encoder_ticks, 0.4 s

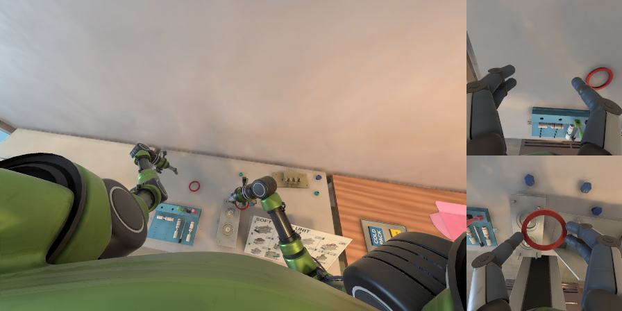R joints -33 -16 122 36 -88 118, 298 -1 237, 0 1 -100, 17 -98 -1, 66, tips 0 -42 146, 12 41 146, -12 41 147. L joints 44 24 51 29 -103 46, 448 498 97, 0 0 -100, 1 -100 0, 90, tips 0 54 145, 12 -53 147, -12 -53 147. Torso joints 838. Base. Camera 99 10 1022, 50 8 -86, 16 -99 0
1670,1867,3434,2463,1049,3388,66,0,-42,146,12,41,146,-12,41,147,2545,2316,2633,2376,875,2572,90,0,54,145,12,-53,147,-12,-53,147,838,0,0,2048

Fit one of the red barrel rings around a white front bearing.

1672,1865,3430,2464,1052,3383,52,0,-37,145,12,37,146,-12,38,146,2545,2319,2623,2375,882,2569,90,0,54,145,12,-53,146,-12,-53,147,828,0,0,2048
